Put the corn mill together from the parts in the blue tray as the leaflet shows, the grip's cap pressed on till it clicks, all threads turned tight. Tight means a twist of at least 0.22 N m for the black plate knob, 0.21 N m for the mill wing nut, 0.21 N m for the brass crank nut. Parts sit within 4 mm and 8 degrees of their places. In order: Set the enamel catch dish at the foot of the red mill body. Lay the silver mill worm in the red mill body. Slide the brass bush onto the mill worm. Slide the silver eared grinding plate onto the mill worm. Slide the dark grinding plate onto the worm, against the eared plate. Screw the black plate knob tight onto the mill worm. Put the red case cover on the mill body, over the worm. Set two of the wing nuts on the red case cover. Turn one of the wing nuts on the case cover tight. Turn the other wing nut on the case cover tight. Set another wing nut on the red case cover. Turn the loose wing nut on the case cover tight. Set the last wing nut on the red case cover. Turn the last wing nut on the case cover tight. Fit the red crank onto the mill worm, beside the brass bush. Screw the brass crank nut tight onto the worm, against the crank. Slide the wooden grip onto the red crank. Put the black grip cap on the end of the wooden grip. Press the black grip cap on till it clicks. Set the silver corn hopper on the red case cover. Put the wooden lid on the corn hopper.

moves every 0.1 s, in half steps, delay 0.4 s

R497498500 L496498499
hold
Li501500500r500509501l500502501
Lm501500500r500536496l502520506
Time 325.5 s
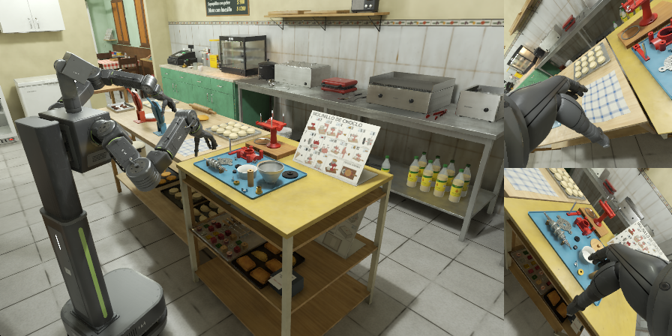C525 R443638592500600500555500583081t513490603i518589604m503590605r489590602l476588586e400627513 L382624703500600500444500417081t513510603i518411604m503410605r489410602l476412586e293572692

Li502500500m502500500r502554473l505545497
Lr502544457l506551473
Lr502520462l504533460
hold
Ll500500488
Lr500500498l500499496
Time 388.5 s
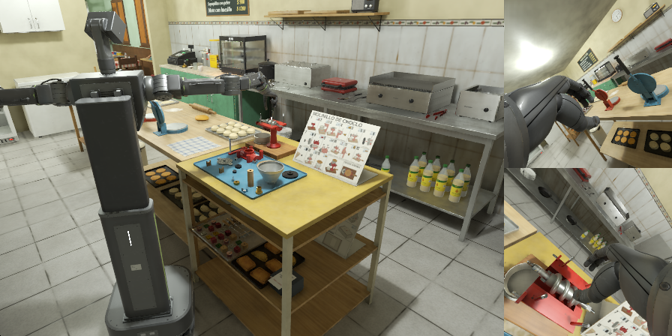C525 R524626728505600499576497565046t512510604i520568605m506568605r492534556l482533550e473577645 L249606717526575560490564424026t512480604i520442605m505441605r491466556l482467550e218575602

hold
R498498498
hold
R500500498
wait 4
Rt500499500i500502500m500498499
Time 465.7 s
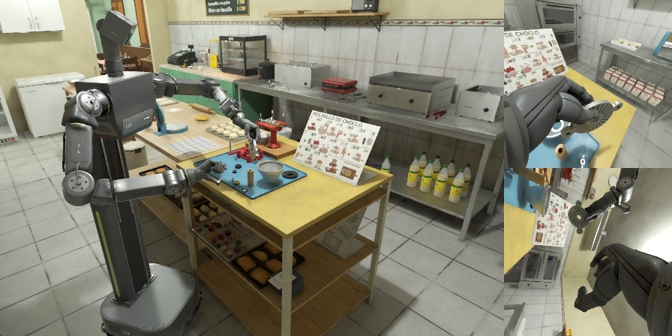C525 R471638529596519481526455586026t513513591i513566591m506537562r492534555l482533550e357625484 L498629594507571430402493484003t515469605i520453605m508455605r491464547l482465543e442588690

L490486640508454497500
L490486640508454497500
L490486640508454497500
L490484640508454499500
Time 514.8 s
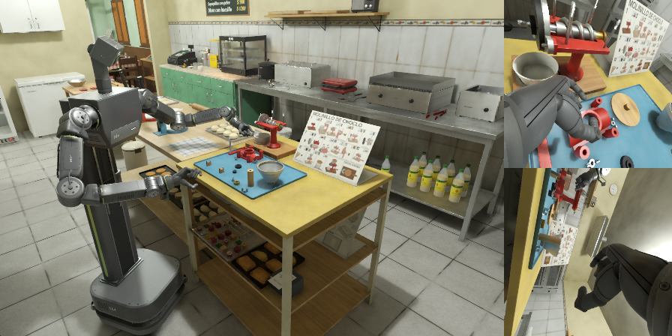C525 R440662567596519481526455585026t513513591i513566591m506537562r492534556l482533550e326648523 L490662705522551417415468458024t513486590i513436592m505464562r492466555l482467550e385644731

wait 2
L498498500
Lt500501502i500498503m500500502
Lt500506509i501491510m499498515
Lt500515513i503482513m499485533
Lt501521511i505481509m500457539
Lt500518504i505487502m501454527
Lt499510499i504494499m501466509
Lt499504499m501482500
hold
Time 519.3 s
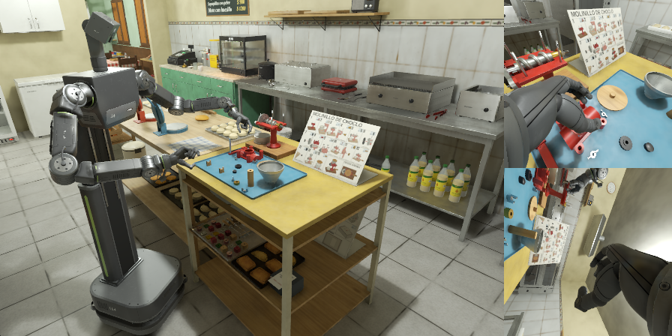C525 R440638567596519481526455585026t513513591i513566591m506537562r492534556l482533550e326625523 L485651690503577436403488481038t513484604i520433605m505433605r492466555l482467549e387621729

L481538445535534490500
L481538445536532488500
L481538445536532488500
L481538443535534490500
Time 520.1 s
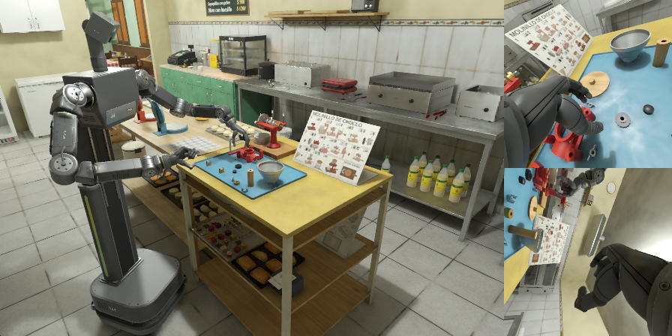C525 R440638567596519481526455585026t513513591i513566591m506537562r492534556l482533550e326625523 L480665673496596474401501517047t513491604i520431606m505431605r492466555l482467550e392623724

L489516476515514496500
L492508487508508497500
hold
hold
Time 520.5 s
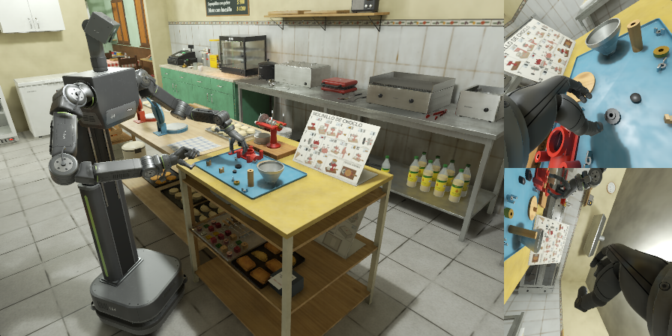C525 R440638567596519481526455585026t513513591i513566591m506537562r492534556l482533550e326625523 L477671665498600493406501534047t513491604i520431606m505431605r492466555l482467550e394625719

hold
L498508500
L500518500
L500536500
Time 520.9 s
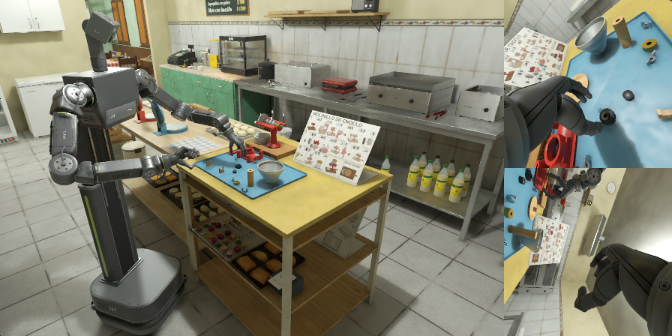C525 R440638567596519481526455585026t513513591i513566591m506537562r492534556l482533550e326625523 L476673663500600500408500540047t513491604i520431606m505431605r492466555l482467550e395626718

L500550500
L498556500
L498554500
L498544502
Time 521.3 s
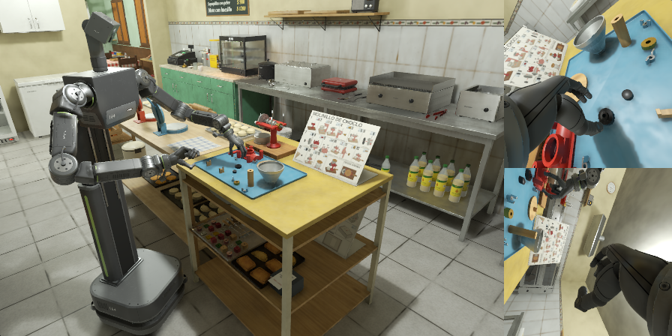C525 R440638567596519481526455585026t513513591i513566591m506537562r492534556l482533550e326625523 L476675662500600500408500540047t513491604i520431606m505431605r492466555l482467550e395627717

L498532500
L498524500
L498518500
hold
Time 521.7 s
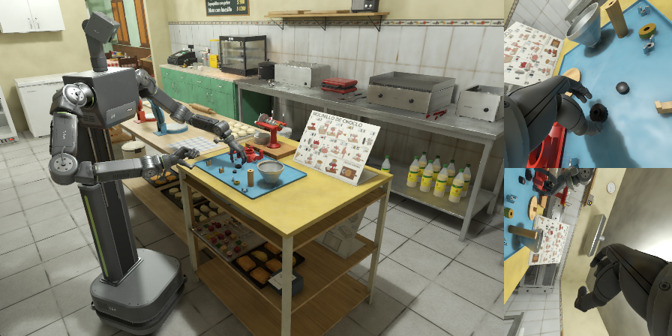C525 R440638567596519481526455585026t513513591i513566591m506537562r492534555l482533550e326625523 L476685663500600500408500540047t513491604i520431606m505431605r492466555l482467550e394629714

hold
hold
Lt500496500i500503500m500502500
Lt500494500i500505500m500505500
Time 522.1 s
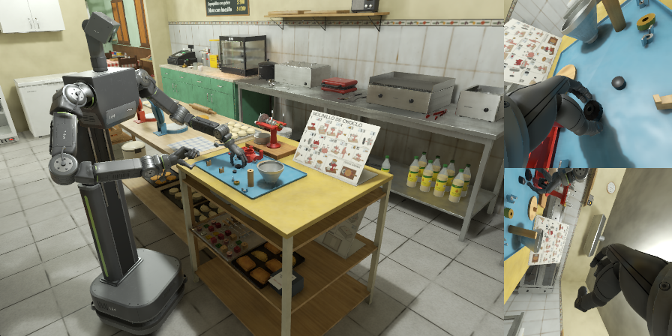C525 R440638567596519481526455585026t513513591i513566591m506537562r492534556l482533550e326625523 L476689663500600500408500540047t513491604i520431606m505431605r492466555l482467550e394631712

hold
Lt500496500i500505500m500504500
Lt500496500i500506500m500504500
Lm500504500
Lt500496500i500506499m500504500
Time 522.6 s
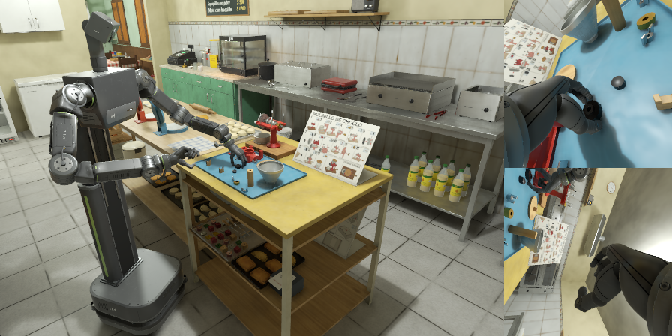C525 R440638566596519481526455585026t513513591i513566591m506537562r492534556l482533550e326625523 L477689662500600500408500540039t513486604i520434606m505435605r492466555l482467550e394631712

Lt500499500i500506499m500499500
Lt499501500i500506500m500499500
Lt500496500i500502500m500502500l500500499
Lt500489498i499503499m500505499r500500498l500500498
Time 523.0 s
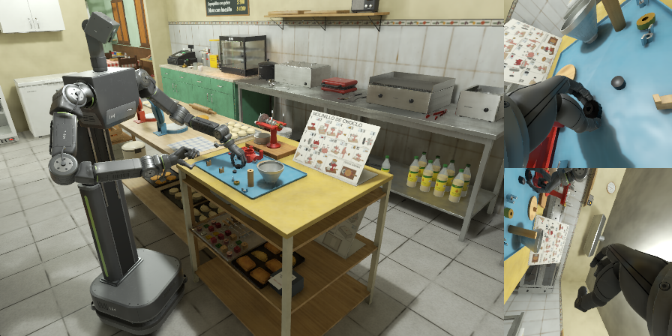C525 R440638566596519481526455585026t513513591i513566591m506537562r492534556l482533550e326625523 L476689662500600500408500540032t513483605i520439606m505439605r492466555l482467550e393631712

Lt501484496i499505498m500507498
Lt501486497r500500498l501500498
L498500500t502486497i499508498m500507498r500500498l501499498
Lr500500498
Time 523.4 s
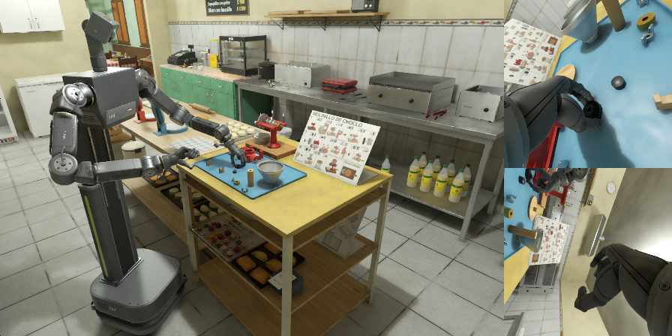C525 R440638566596519481526455585026t513513591i513566591m506537562r492534556l482533550e326625523 L476689662500600500408500540030t513483605i520441605m505440605r492466555l482467549e394631712

Lr500500498l500500498
Lr500500498l500500498
L498492500
L498484500r500500498l500500498
L498470500
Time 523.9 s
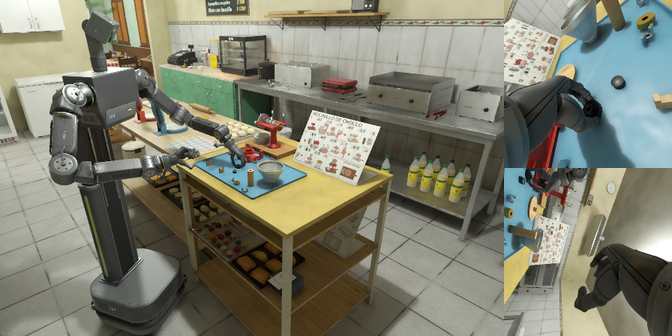C525 R440638567596519481526455585026t513513591i513566591m506537562r492534555l482533550e326625523 L476689663500600500408500540029t513481604i520441605m505440605r492466552l482466547e394631712

L498460502r500499498l500499498
L498448502
L498440502
L498444500
L498458500r500499499
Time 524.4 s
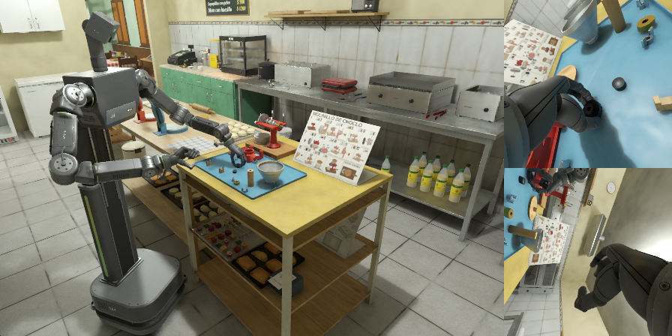C525 R440638567596519481526455585026t513513591i513566591m506537562r492534556l482533550e326625523 L476687662500600500408500540029t513482604i520441605m505440605r492466549l482466544e394630713

L498476500
L498488500
hold
hold
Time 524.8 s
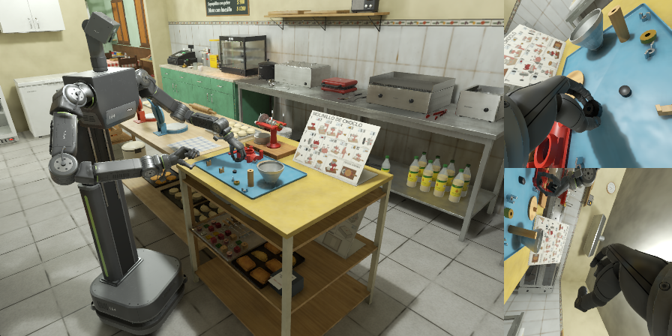C525 R440638567596519481526455585026t513513591i513566591m506537562r492534556l482533550e326625523 L476678663500600500408500540029t513482604i520441605m505440605r492465548l482465543e394628716

hold
Le506494501
L498498500e518474514
Le531452526
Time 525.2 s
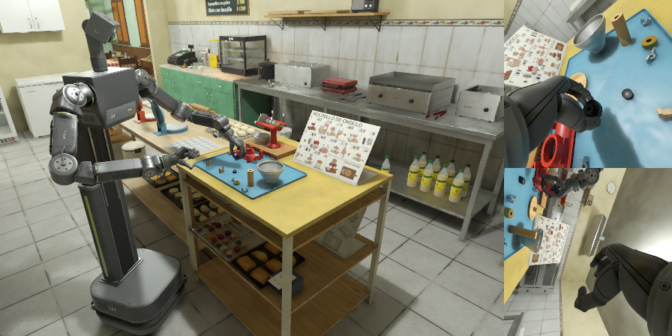C525 R440638567596519481526455585026t513513591i513566591m506537562r492534556l482533550e326625523 L476676663500600500408500540029t513482604i520441605m505440605r492464547l482465543e395627717

Le540436531
Le543430530
Le541430523
Le540432517
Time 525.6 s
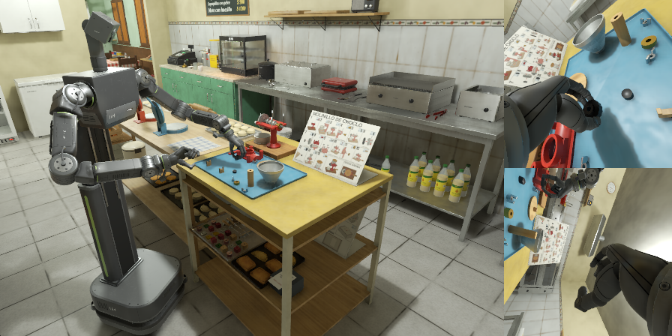C525 R440638567596519481526455585026t513513591i513566591m506537562r492534555l482533550e326625523 L476676662500600500408500540029t513482604i520441605m505440605r492464547l482465543e395626718

Le539436511
Le536442504
Lt500486497i499507499e534442500
Le532442498
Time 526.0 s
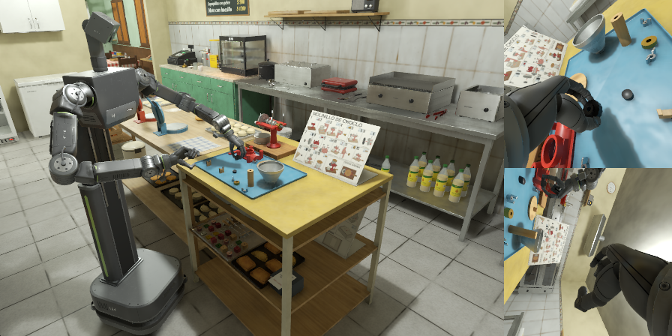C525 R440638567596519481526455585026t513513591i513566591m506537562r492534555l482533550e326625523 L477676662500600500409500540029t513482604i520441605m505440605r492464547l482465543e402615723

Le531448494
hold
hold
hold
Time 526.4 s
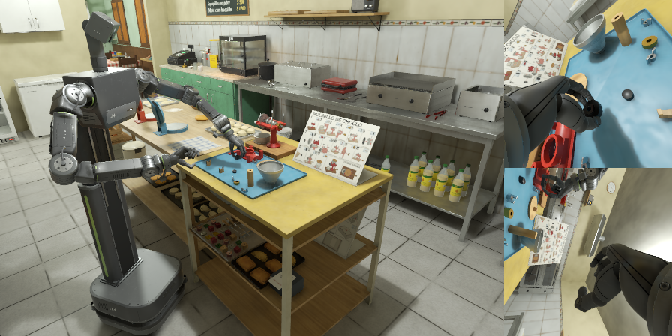C525 R440638567596519481526455585026t513513591i513566591m506537562r492534556l482533550e326625523 L477676662500600500408500540028t513481604i520441605m505440605r492464547l482465543e409602724

hold
hold
R498488500 L496488500
R498474500 L496476500
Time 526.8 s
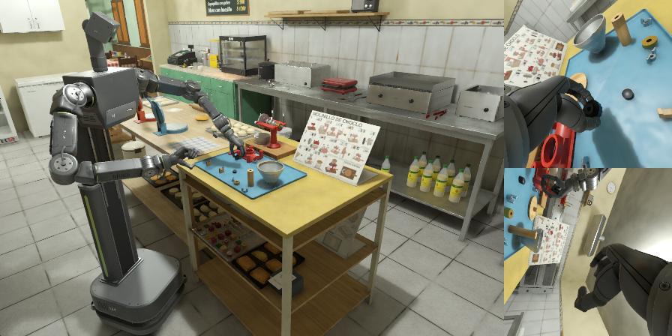C525 R440638567596519481526455585026t513513591i513566591m506537562r492534555l482533550e326625523 L477675663500600500408500540028t513481604i520441605m505440605r492464547l482465543e411598724

R498448500e491510507 L498450500
R496420501e501488488 L498428500
R496392503e522440456 L498402500e498454520
R496374503e536400434 L496384500
R498368500e541382433 L498372500
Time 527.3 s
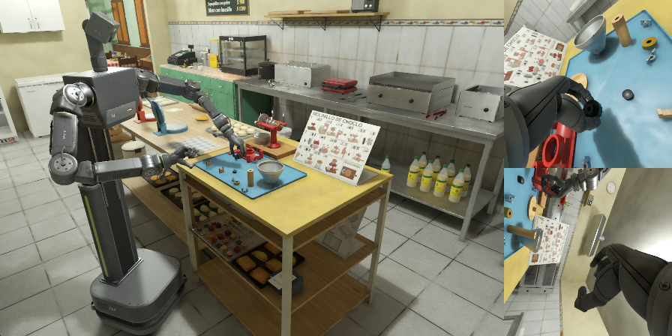C525 R440637567596520481526455585026t513513591i513566591m506537562r492534556l482533550e325625523 L476674663500600500408500540028t513481604i520441605m505440605r492464547l482465543e411597724

R498370498e537382442 L496368500
R496378498 L496364500
R496390500 L496364500
R496416500 L496364501
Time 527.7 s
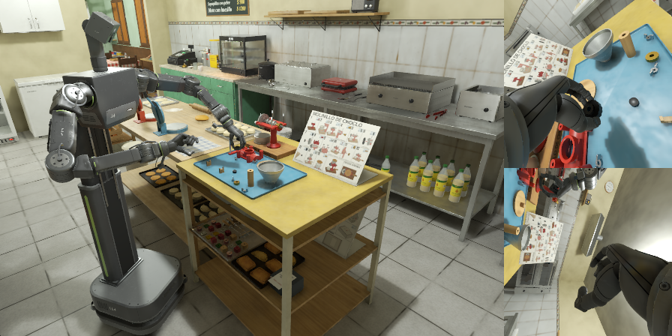C525 R440621567596519481526455585026t513513591i513566591m506537562r492534555l482533550e328617517 L477660663500600500408501540028t513481604i520441605m505440605r492464547l482465543e410591728

R496442501 L498368500502500500500
R496468500 L498378500
L498394500
L496420500
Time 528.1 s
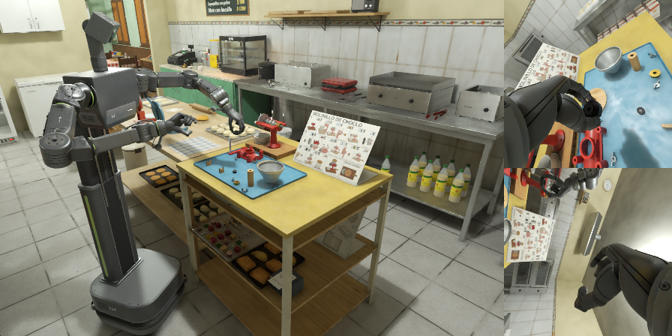C525 R440601567596519480527455585026t513513591i513566591m506537562r492534556l482533550e333599509 L476638663500600500408501540028t513481604i520441605m505440605r492464547l482465543e409583732

L496446500
L496470500
hold
hold
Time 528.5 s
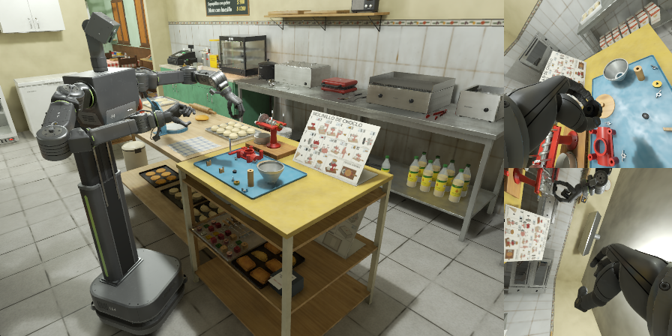C525 R440593567596520480526455585026t513513591i513566591m506537562r492534556l482533550e334594508 L476618663500600500408500540028t513481604i520441605m505440605r492464547l482465543e409578732

hold
hold
hold
hold
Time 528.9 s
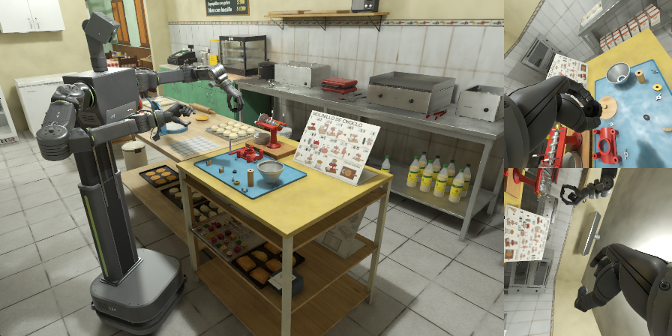C525 R440593567596519481526455585026t513513591i513566591m506537562r492534556l482533550e334594508 L476611663500600500408500540028t513481604i520441605m505440605r492464547l482465543e409577732

R498500498
L498500502
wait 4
Rt501498503i500503505m499499504
Rt501493509i501510511m499504519
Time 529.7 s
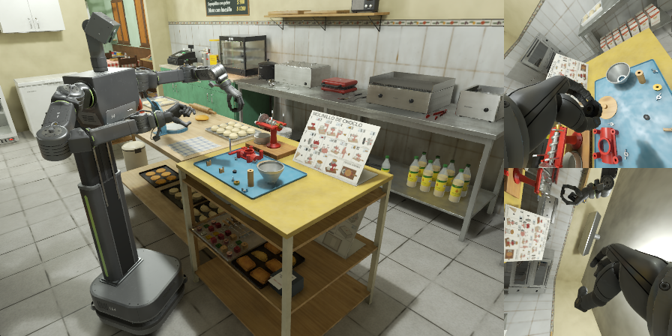C525 R440594567596519481526455585026t513513591i513566591m506537562r492534556l482533550e334594508 L476611663500600500408500540028t513481604i520441605m505440605r492464547l482465543e409577732

Rt502485512i503517512m499520535
Rt499480509i505517508m499546537
Rt500485504i505509503m499544524
Rt499492500i504504500m502533507
Rt499497499i503502499m502515499
Rm501507499
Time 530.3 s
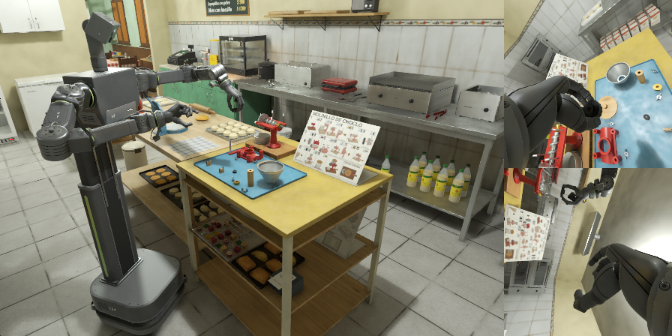C525 R440594567596519481526455585041t514506600i514577602m504540582r492534556l482533550e334594508 L476611663500600500408500540028t513481604i520441605m505440605r492464547l482465543e409577732

hold
Ri500501500m500501500
B502498501
B506494502
